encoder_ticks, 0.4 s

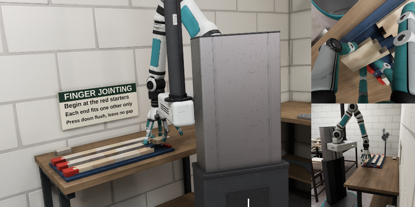R joints -34 27 138 -2 14 14, 339 189 65, 1 -1 -100, 92 39 0, 47, tips 0 -32 147, 100 -33 140, 18 26 146, -19 26 147, -100 -32 139. Torso joints 785. Base. Camera -995 413 439, 98 -16 -15, -17 -98 -7
1656,2354,3623,2020,2212,2206,47,0,-32,147,100,-33,140,18,26,146,-19,26,147,-100,-32,139,785,0,0,2048

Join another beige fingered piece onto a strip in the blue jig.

1654,2352,3634,2038,2207,2177,33,0,-26,145,104,-34,136,18,22,145,-19,23,146,-101,-32,139,785,0,0,2048
